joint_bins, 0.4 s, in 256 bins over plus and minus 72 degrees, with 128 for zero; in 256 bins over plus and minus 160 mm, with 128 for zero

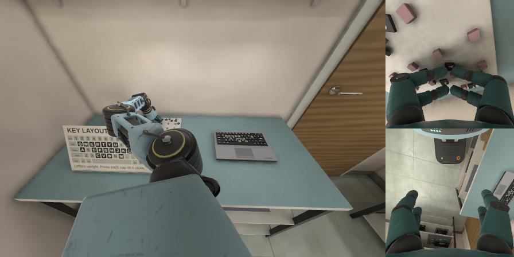R joints 144 19 -89 95 143 -101 -8, 284 -7 1236, 0 0 -100, 0 100 0, 112, tips 19 -66 131, 19 66 131, -19 66 131, -19 -66 131. L joints 102 132 -115 50 -75 59 51, -30 793 807, 19 20 -96, -73 69 0, 6, tips 19 11 110, 19 -11 110, -19 -8 109, -19 8 109. Torso joints 668. Base. Head 77 42. Camera 69 83 1375, 16 72 -68, 98 -22 0

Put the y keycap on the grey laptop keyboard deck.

128 128 128 128 128 128 128 255 128 128 128 128 128 128 128 128 128 128 128 128 128 128 128 128 128 128 128 0 128 124 125 128 133 124 128 130 125 128 126 125 128 128 128 128 128 128
